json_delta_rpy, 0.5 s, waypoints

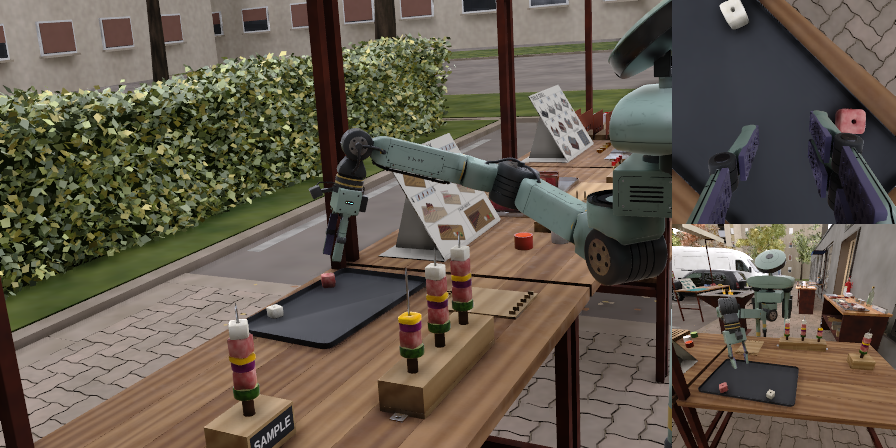R 857 -4 935, 21 19 -96, 65 -76 0, 43. Base. Camera -79 1475 1437, 52 -82 -24, -86 -51 -9

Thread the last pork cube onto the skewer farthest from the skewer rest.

{"arm": {"position": {"x": 61.5, "y": -63.5, "z": -38.8}, "rotation": {"roll": 0.3, "pitch": -0.6, "yaw": -6.7}}, "base": {"forward": -0.1, "left": 0.0, "turn_left": 0.0}}
